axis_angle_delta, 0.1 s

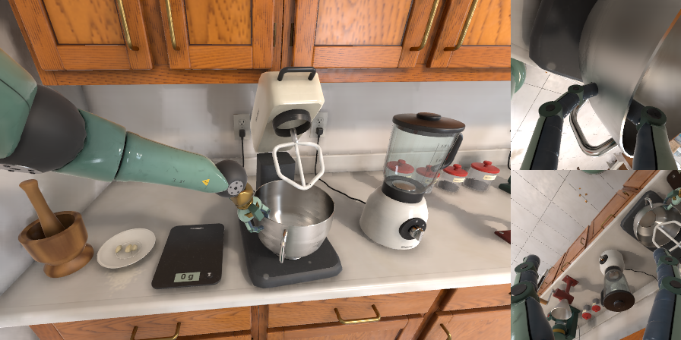R 359 5 642, 0 0 -100, 0 100 0, 83, tips 0 -50 96, 0 49 97. L 407 299 163, 45 -10 -89, 87 -16 46, 0, tips 0 9 95, 0 -2 95. Camera 101 61 507, 68 57 -46, 64 -77 0

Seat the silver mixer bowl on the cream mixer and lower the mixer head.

right position: 0.0 0.0 0.0; rotation: 0.79 -0.61 0.01 0.1
left position: 0.0 0.0 0.1; rotation: -0.25 -0.97 -0.03 0.5; gripper: 0.1; thumb: 0.0 0.2 0.0; index: 0.0 -0.2 0.0
